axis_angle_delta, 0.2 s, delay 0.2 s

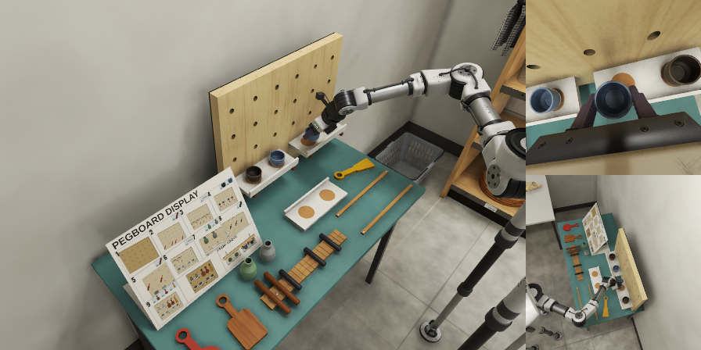R 851 -191 926, 50 -15 -85, -29 -96 0, 56. Base. Camera 481 894 1801, 34 -63 -70, -88 -48 1

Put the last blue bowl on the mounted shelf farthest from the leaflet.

position: 1.9 -2.4 -1.6; rotation: -0.70 -0.70 -0.14 0.3; gripper: 4.6
base: 0.0 0.0 0.0
